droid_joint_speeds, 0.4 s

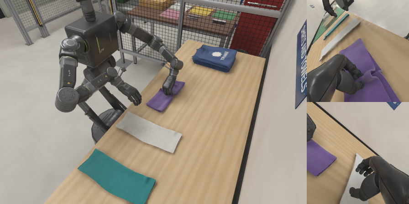R joints 69 54 -101 141 8 -86 97, 374 -165 931, 25 0 -97, 97 -2 25, 47, tips 15 16 124, 21 78 125, 4 78 125, -13 78 122, -28 80 109. L joints 50 30 -59 75 88 -70 -66, 471 101 821, 0 0 -100, 9 100 0, 8, tips 14 -28 125, 21 -51 126, 4 -52 126, -13 -47 121, -28 -49 110. Torso joints 344. Base. Camera 852 -833 1761, -32 62 -72, 89 46 0

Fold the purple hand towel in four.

[0.00, 0.00, 0.00, 0.00, 0.00, 0.00, 0.00, 0.51, 0.000, 0.000, 0.000, 0.000, 0.000, 0.000, 0.000, 0.000, 0.000, 0.000, 0.000, 0.000, 0.000, 0.000, 0.000, 0.00, 0.00, 0.00, 0.00, 0.00, 0.00, 0.00, 1.00, 0.014, -0.109, -0.060, -0.008, 0.067, -0.034, 0.002, 0.025, -0.019, 0.000, 0.000, 0.000, 0.000, 0.000, 0.000, 0.000, 0.000, 0.000, 0.000]
